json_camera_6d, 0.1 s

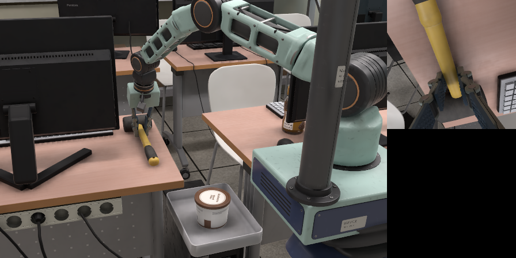R -179 3 1443, -12 74 66, -96 9 -28, 21. Camera 1339, 1 -91 -40
{"arm": {"position": [-0.179, 0.003, 1.443], "rotation": [0.269, 0.666, -0.696, -0.955, 0.091, -0.282], "gripper": 0.021}}

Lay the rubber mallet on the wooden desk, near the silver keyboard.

{"arm": {"position": [-0.179, 0.008, 1.445], "rotation": [0.268, 0.666, -0.696, -0.955, 0.089, -0.283], "gripper": 0.052}}
